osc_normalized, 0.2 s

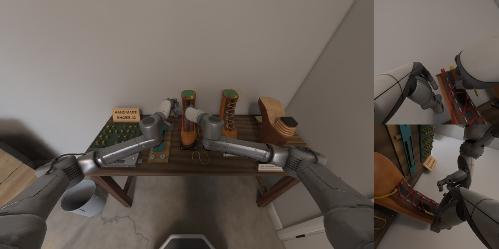R 710 -44 199, 91 -23 -36, 28 95 10, 0, tips 19 45 124, 19 59 125, 7 48 71, -11 46 63. L 727 53 203, 65 -43 -63, -69 2 -72, 5, tips 17 -35 122, 18 -66 124, 7 -47 80, -11 -43 71. Base. Head 0 42. Camera 139 0 616, 74 0 -67, 0 -100 0

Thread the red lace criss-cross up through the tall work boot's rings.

[-0.007, 0.006, 0.009, 0.258, 0.014, -0.308, 1.00, 0.000, 0.006, -0.006, 0.006, 0.000, 0.000, 0.000, 0.006, -0.007, 0.000, 0.006, -0.007, -0.049, 0.012, 0.024, 0.012, -0.016, -0.045, 0.90, 0.000, 0.000, 0.000, 0.000, 0.000, 0.000, 0.000, 0.000, 0.000, 0.000, 0.000, 0.000, 0.000, 0.000, 0.000, 0.000, 0.000]
